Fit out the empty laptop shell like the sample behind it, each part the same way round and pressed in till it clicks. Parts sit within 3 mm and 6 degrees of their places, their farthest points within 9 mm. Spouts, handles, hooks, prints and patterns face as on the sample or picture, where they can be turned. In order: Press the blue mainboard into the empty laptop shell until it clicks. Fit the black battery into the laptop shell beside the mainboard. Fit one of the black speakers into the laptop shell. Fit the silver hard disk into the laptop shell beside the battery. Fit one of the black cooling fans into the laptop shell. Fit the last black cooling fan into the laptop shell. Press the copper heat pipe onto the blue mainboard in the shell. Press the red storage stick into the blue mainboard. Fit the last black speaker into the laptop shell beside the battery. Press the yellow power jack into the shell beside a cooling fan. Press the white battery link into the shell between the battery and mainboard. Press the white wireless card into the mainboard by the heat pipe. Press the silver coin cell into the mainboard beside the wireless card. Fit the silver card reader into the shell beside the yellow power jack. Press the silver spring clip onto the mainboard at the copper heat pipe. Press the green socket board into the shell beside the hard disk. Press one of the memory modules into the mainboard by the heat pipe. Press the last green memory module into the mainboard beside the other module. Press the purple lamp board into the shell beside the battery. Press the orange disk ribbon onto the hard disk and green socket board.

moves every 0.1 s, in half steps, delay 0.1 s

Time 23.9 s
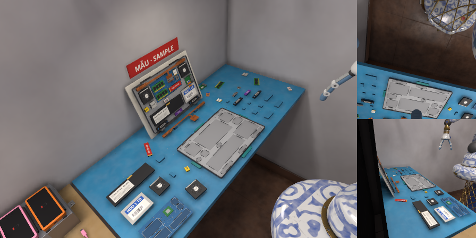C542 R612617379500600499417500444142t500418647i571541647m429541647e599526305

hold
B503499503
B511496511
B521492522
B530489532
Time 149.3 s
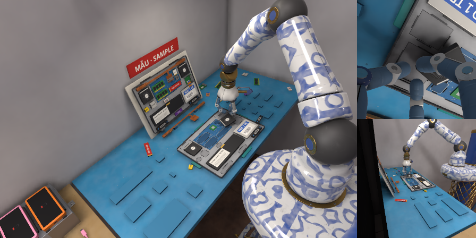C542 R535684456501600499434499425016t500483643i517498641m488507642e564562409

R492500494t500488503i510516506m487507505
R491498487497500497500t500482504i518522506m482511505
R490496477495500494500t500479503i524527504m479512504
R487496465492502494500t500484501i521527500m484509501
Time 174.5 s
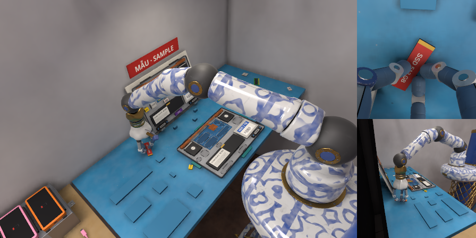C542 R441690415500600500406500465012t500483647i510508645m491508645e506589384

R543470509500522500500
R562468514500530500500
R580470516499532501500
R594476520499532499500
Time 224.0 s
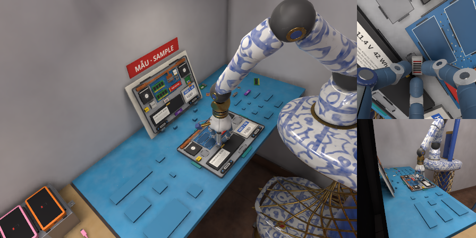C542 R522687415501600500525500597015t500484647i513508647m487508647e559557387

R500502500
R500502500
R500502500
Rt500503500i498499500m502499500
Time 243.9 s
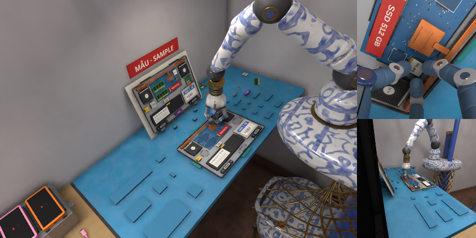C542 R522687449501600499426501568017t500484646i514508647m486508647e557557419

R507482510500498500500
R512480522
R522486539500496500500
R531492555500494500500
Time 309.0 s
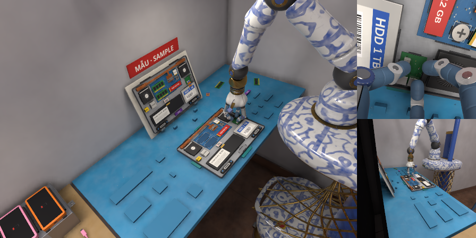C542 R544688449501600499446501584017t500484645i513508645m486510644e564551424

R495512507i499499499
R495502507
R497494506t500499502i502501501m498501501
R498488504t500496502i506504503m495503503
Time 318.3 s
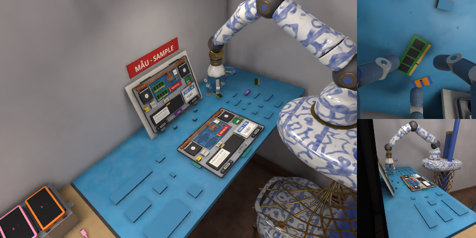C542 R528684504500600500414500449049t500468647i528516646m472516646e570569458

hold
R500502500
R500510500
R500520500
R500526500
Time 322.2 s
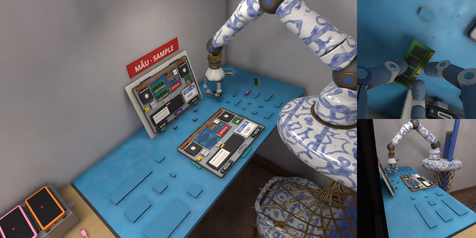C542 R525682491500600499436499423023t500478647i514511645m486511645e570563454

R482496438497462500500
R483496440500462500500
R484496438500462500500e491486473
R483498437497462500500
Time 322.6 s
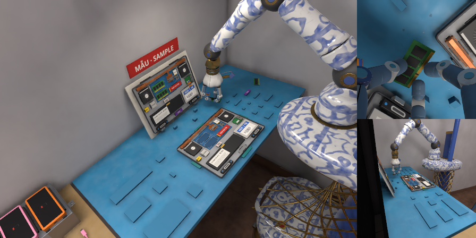C542 R521681478500600499461499408023t500478647i514511645m486511645e570560449

R482498438497462500500
R483498440500462500500
R484500438500462500500
R483502437499462501500
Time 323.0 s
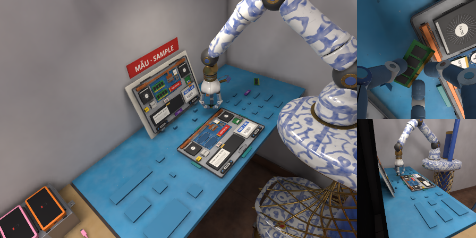C542 R517681464501600498489498401023t500478647i514511645m486511645e568558444

R482502438497462500500
R482502438500462500500
R483502437500462500500
R484502438500462500500
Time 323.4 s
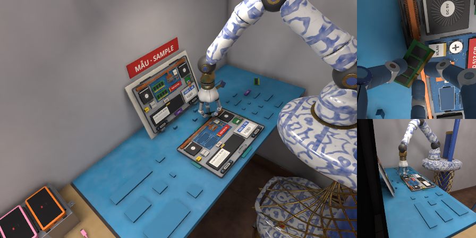C542 R514681451501600498518498402023t500478647i514511645m486511645e566557440

R483504440499462499500
R482506438499462499500
R483506437499462501500
R484506441499462501500
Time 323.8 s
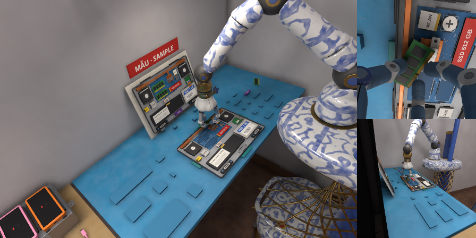C542 R510682437502600498546497411023t500478647i514511645m486511645e562558436

R487512450500462500500
R489516461500466500500
R493514471500474500500
R495508483500484500500
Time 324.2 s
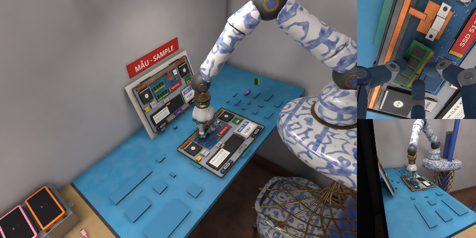C542 R507685426503600498569497427023t500478647i514511645m486511645e559560432

R498504491499492501500
hold
R501500501500500500500
hold
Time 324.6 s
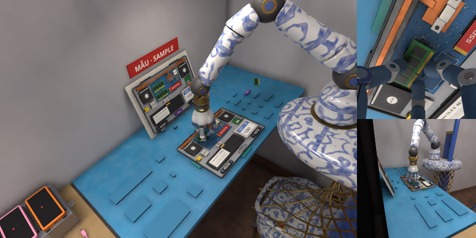C542 R506686424502600498574497433023t500478647i514511645m486511645e558562432

hold
R501504501501500501500e498498489
R503508500503500503500
R504508499
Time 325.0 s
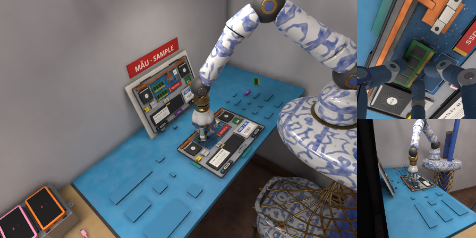C542 R506686424502600499574498433023t500478647i514511645m486511645e558561431

R503506500
R501506501
R500504500
R500500500t500504498i501497499m499497499
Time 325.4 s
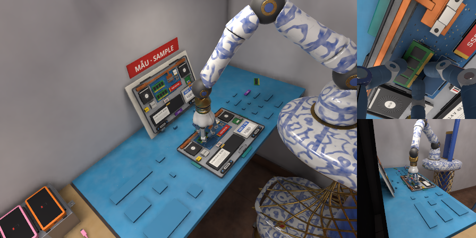C542 R507688424501600500574499433022t500478647i514511645m486511645e557562430

R500498500t500499500i505500501m495500501
R500494500t500497500i508501502m493501502
R500492500t500501500i504500502m499498502
R499494501t500501500m502498501
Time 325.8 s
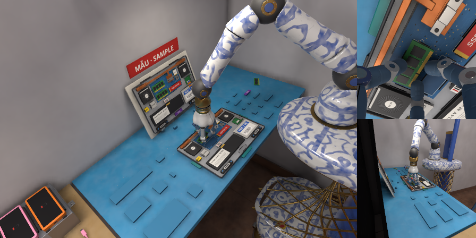C542 R507687424501600500574499433027t500477647i518511646m482511646e557561430

R497498503t500501500m504497500
R496500504t500502500i498498499m502499499
R496500504t500505498i493496497m506497497
R497502503t500503500i497498500m502499500
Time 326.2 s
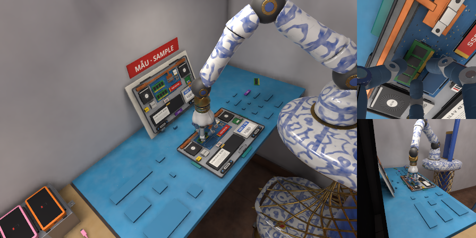C542 R506687424501600500574499433025t500478647i519511647m484509647e557561430

R497504503t500504501i497498501
R499506501t500501501i500500501m498501501
R501510501t500503499i496498498m504497498
R500514500t500501500i499500500m500499500
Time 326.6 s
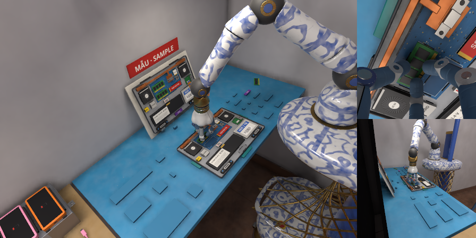C542 R506688425501600500574499433017t500483647i515508647m486508646e557562431

R500518500t500504499i495498499m504498499
R500524500t500506498i494497498m506497498
R500530500500498500500
hold
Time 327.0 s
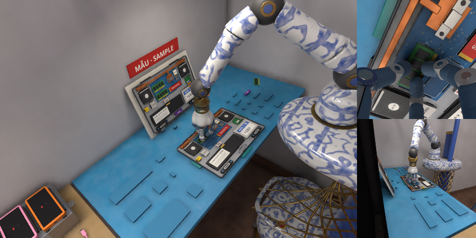C542 R506688425501600500574499433012t500485646i512508645m489507645e556563431

R503522497499500499500
R504514496
R504504496t500502500m499499501
R504494496t500500501i502500501m497501501
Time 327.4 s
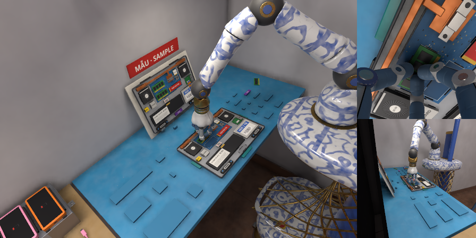C542 R505689425500600500574500433004t500487645i508506643m493505643e556563431

R504486496t500497501i506503502m494504502
Rt500496501i508504503m492505503
hold
hold
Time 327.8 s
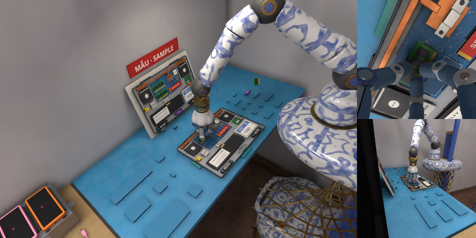C542 R506687425501600500575499433014t500484646i512507645m488507645e557562431

Rt500499500
R500498500
R500492500
R501486501500502500500t500497500i503502500m497502500
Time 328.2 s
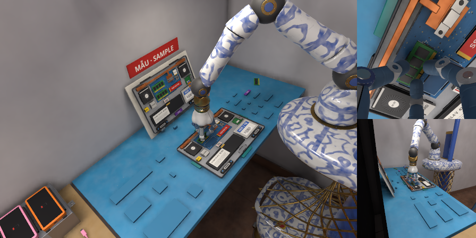C542 R506687425501600500575499433020t500482647i516509646m485509647e557562431

R507484507500508500500t500491500i508505500m492504500
R511484515500516500500t500487500i512507500m488507500
R519488526500526500500
R527494535500534500500t500494500
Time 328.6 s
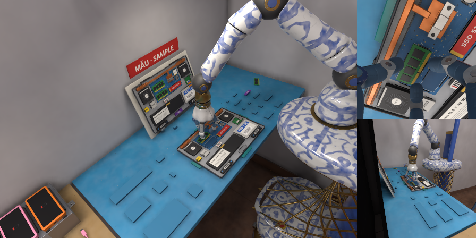C542 R507683427501600500568499427040t500471647i524514646m476514647e560559431

R536496546500538500500
R540494553500540500500
R543494556500540500500
R544496554501538499500
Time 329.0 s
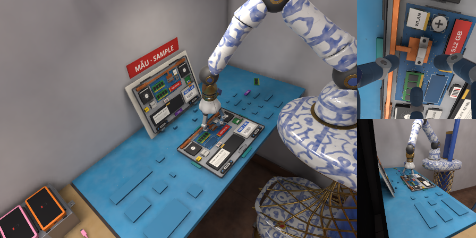C542 R515682437500600499544499410049t500468647i528516646m472516647e564555434

R543496556501538499500
R543496556500538500500
R544496557500538500500
R543496556500538500500
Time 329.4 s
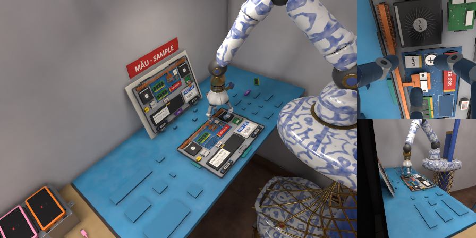C542 R525681450500600500517500401049t500468647i528516646m472516647e569552438

R544496554499538499500
R543496556499540499500
R543498556500540500500e516494512
R543498556501538499500
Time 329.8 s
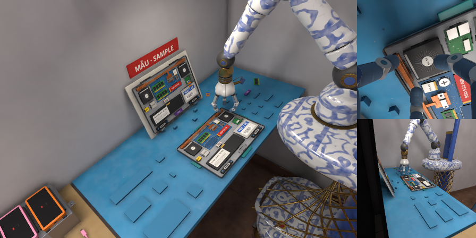C542 R534681462500600499487499401049t500468647i528516646m472516647e575551443

R544498554501538499500
R543498556500538500500
R543500556500538500500
R543500556500538500500
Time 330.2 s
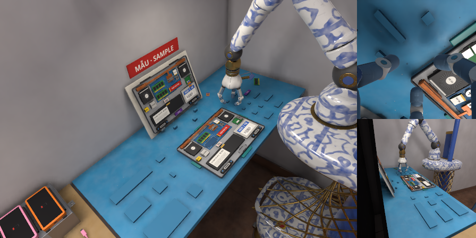C542 R543680474500600499459499409049t500468647i528516646m472516647e579550446

R544500554501538499500
R544500554501538499500
R541500554500538500500
R543502556500538500500
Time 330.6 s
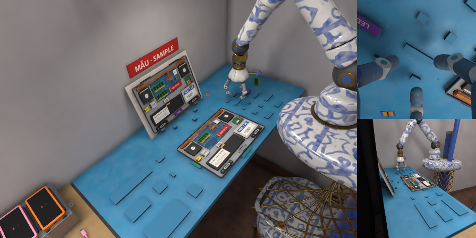C542 R553681486500600499434500425049t500468647i528516646m472516647e583550451

R543502556500538500500
R543502556500540500500
R544502554500540500500
R544502554501538499500
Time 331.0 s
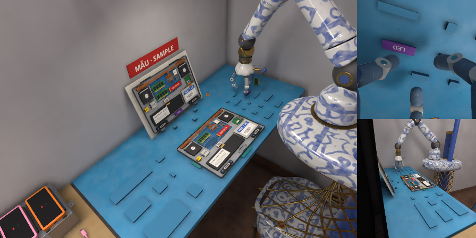C542 R562681498500600499415499448049t500468647i528516646m472516647e587553457

R543504556501538499500
R543504556500538500500
R543504556500538500500
R544504554500538500500e506520522
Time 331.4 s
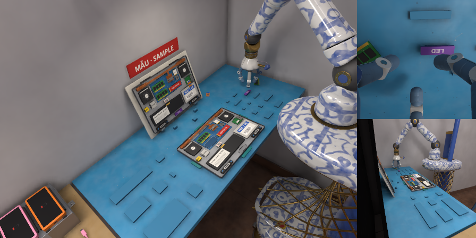C542 R571682510500600499403500475049t500468647i528516646m472516647e590556462

R543504556500538500500
R541504554501538499500
R536504546503538500500
R527504532501536501500
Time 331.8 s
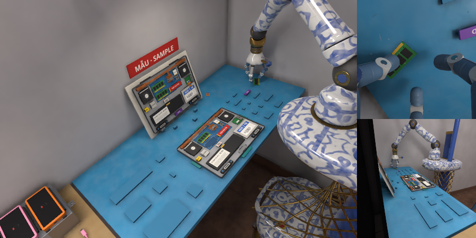C542 R581683522500600498400500504049t500468647i528516646m472516647e592561467

R519502524500528500500
R511504515500518500500
R504502507
hold
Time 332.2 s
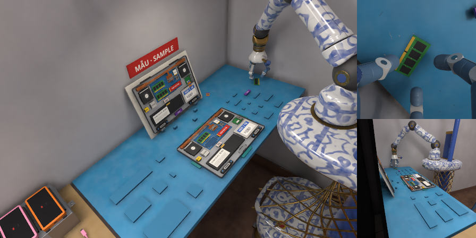C542 R584684527499600498402500522049t500468647i528516646m472516647e593564470

hold
R500502500
R500510500
R500518500
R500524500
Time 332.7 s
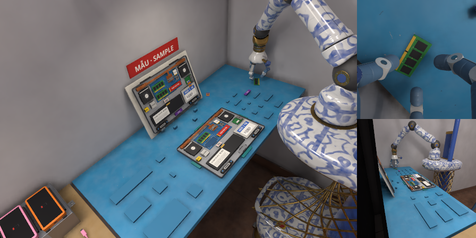C542 R584685527499600499402500522049t500468647i528516646m472516647e593564471

R500526500501500499500
R500522500
R500516497
R500510500
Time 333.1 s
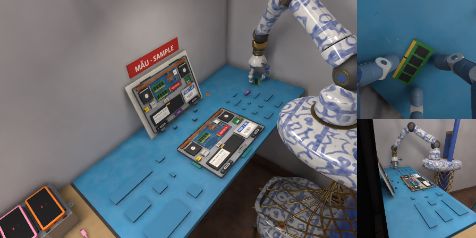C542 R584690527500600499402500522049t500468647i528516646m472516647e592568472

R500506500
hold
hold
Rt500503500i498499500m502499500
Rt500509500i493496500m507496500
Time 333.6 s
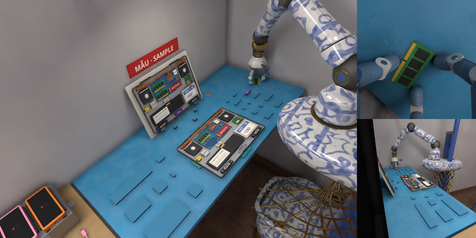C542 R584691527500600499402500522049t500468647i528516646m472516646e592568473

Rt500512500i490494500m510494500
Rt500511500i490494500m510494500
Rt500501500i499499500m501499500
Rt500503498i497497498m503497498
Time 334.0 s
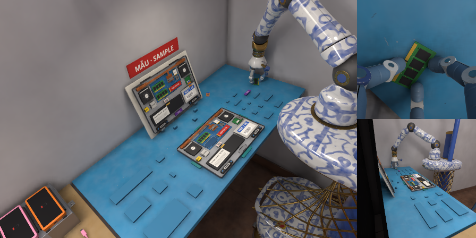C542 R584691527500600499402500522033t500476648i521513647m479513647e592568473

Rt500505497i496496497m505496497
hold
hold
R500500500t500503499i497497498m503497498
R500496500
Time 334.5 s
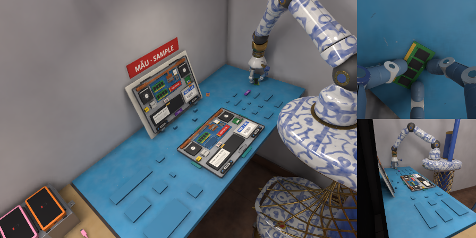C542 R584691527500600499402500522028t500479645i519512645m482512646e592568473

R500490500
R499486499
R493480490500502500500
R485474478500504500500
